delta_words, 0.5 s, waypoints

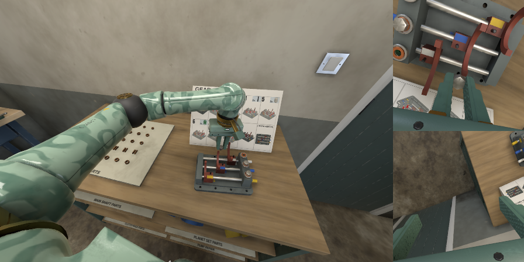R 509 44 210, 0 100 0, -93 0 36, 110. L 99 392 353, -1 100 -1, -100 -1 -2, 16. Base. Camera 525, 0 66 75, 100 0 0

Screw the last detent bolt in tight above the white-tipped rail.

R right 0 L right 96 down 13 near 6 ccw 8 tipright 1 close 15
